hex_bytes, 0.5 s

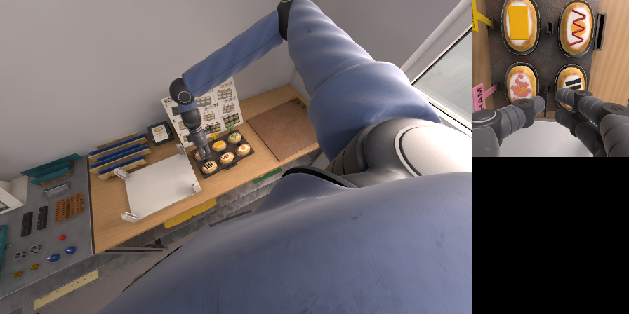R -173 750 451, 3 100 -8, 50 -8 -86, 13, tips 0 -19 177, 15 17 178, -15 17 178. Base. Head -31 60. Camera 862, 0 87 49, 100 0 0

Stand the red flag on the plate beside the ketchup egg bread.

B12870729800800800E5C8007F480180080C800800817800800800800800800
